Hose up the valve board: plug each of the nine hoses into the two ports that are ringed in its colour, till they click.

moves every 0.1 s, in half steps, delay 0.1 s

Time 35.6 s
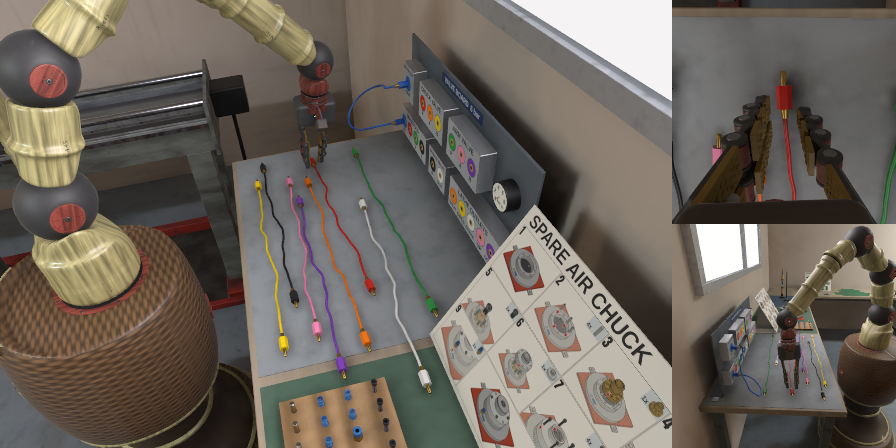C542 R471677518486598516596509527022e420537457

R497514501
hold
R496500499
hold
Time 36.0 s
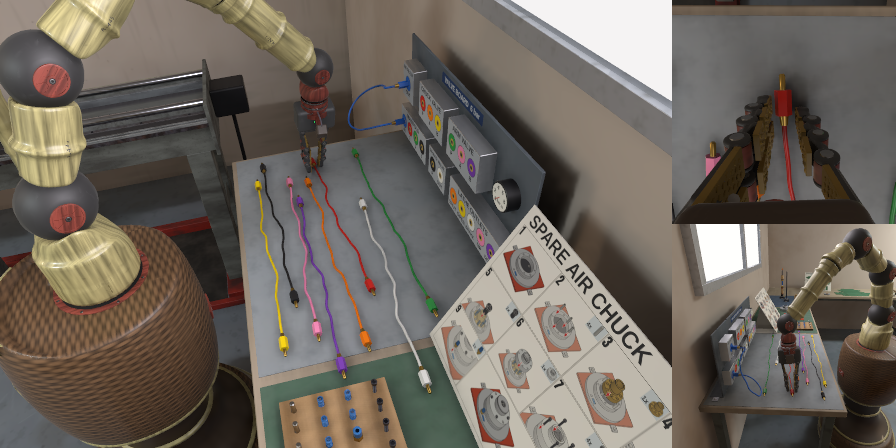C542 R471680518487598516596509527021e421539458

R498500499502500501479
hold
hold
R498500499500500500500
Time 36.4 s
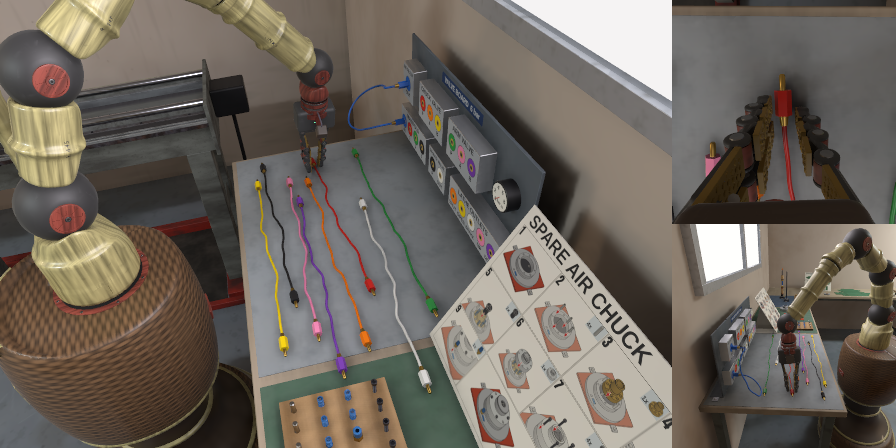C542 R471680518487598516596509527021e421539458

hold
hold
hold
hold
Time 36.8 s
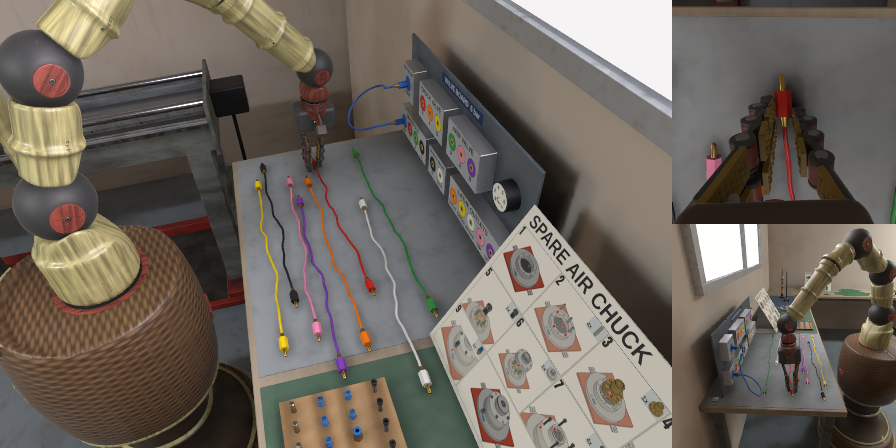C542 R471680519486598516596509527015e421539459

hold
hold
hold
hold
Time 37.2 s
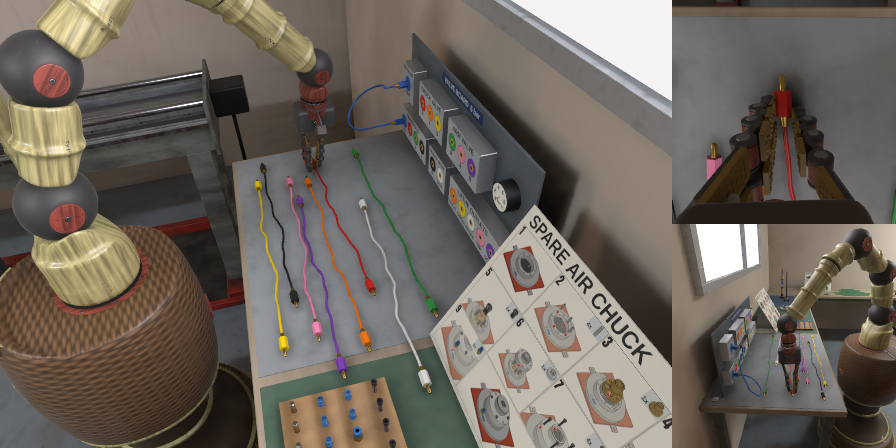C542 R471680519486598516596509527014e421539459

R501486496
R499472496
R483460505500504500500
R467450522499510502500
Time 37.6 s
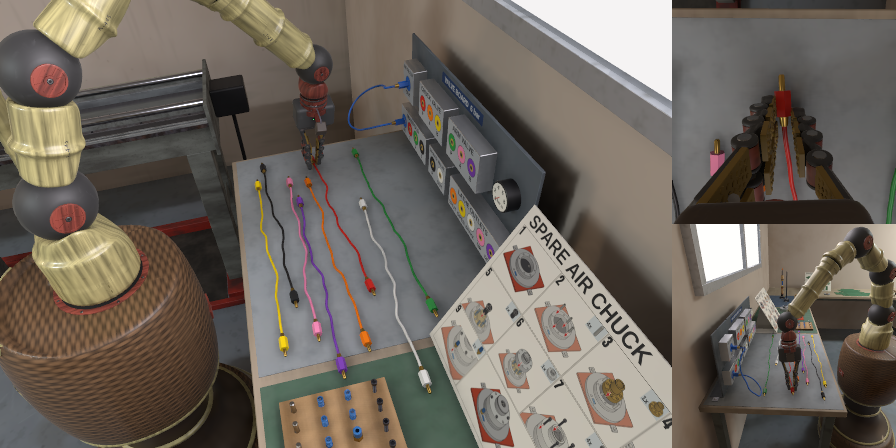C542 R470677518487598516596509527013e420538457

R443448541501518504500
R426456554501526504500
R418462562501528504500
R416466563502528507500
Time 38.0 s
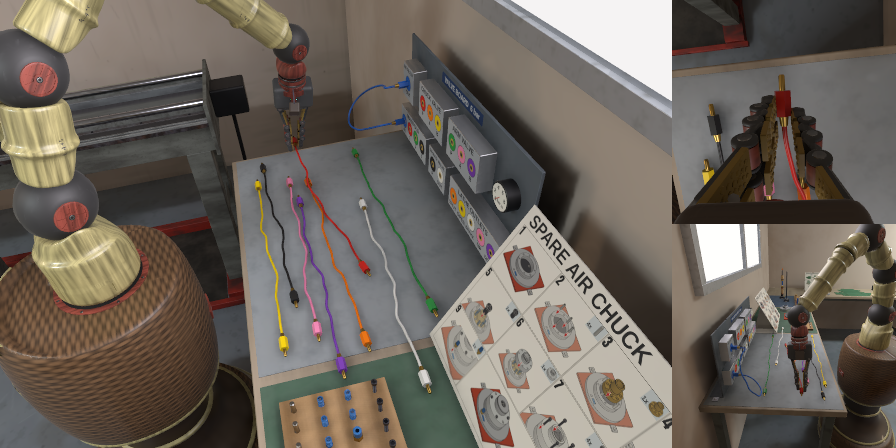C542 R457667528488598518599510511013e411532457

R418468564502530507500
R418466564502530507500
R418464562502530507500
R422464559504532508500
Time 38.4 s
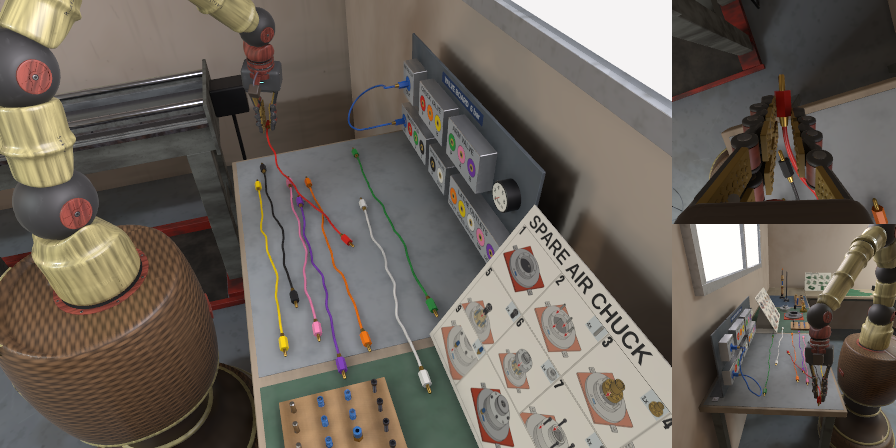C542 R437660544488597521598515486013e399528460

R433462551504536506500
R448458539504538506500
R474456520504536508500
R500458500504536508500
